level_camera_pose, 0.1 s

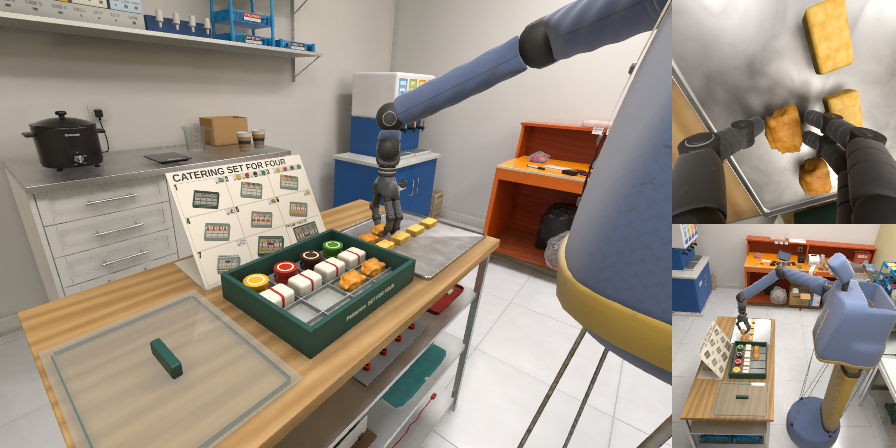R 176 439 1091, 1 100 -2, 41 -3 -91, 50, tips 0 -37 176, 15 36 178, -15 35 178. Base. Camera 471, 1 37 93, 100 -3 0
R544610523501600498541497409050t500500500i500500500m500500500 B500500500

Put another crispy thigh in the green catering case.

R544610523501600498541498409043t500503500i500496500m500498500
